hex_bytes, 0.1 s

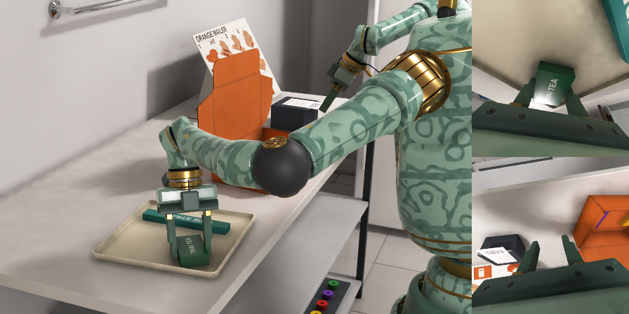R 251 502 1801, -46 88 14, -30 -1 -95, 45. L -79 612 1165, 8 94 -32, 97 0 25, 54. Base. Camera 632, 0 34 94, 100 -1 0

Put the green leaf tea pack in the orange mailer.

80080080080080080097A7A97FD7268008008008CC800800800
